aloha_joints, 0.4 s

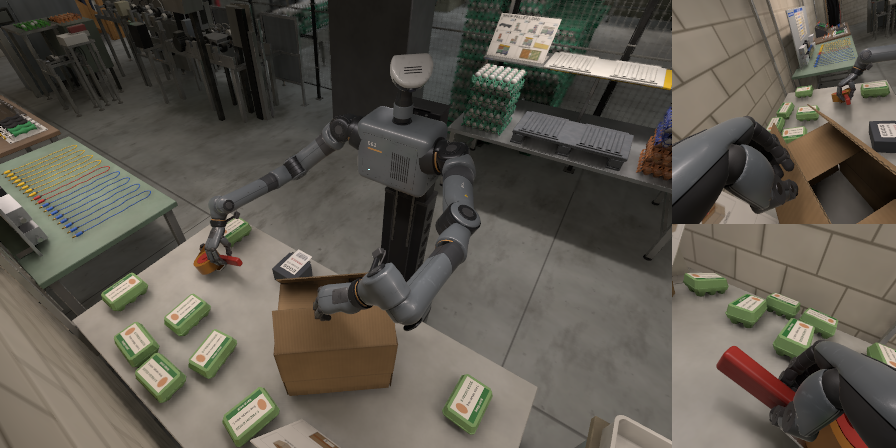R joints 17 43 0 71 69 -60 -12, 612 -444 105, -2 35 -94, 100 7 1, 16, tips 16 31 123, 25 63 125, 6 64 125, -14 64 121. L joints 76 44 -48 34 -69 84 134, 696 177 413, -21 -20 -96, -59 81 -4, 11, tips 17 -33 124, 25 -60 124, 6 -60 125, -14 -61 121. Torso joints 746. Base. Camera 1077 496 1154, -57 -45 -68, -59 81 -4
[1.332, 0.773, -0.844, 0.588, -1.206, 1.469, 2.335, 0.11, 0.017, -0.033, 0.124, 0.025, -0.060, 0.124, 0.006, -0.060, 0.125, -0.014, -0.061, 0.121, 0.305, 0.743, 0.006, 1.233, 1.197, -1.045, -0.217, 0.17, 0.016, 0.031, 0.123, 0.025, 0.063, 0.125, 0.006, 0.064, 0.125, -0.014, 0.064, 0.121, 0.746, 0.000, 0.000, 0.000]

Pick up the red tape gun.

[1.329, 0.778, -0.843, 0.595, -1.205, 1.468, 2.338, 0.12, 0.017, -0.033, 0.124, 0.025, -0.061, 0.125, 0.006, -0.060, 0.125, -0.014, -0.060, 0.121, 0.301, 0.753, 0.119, 1.235, 1.332, -1.124, -0.131, 0.01, 0.020, 0.057, 0.113, 0.024, 0.048, 0.120, 0.006, 0.055, 0.121, -0.014, 0.058, 0.120, 0.746, 0.000, 0.000, 0.000]
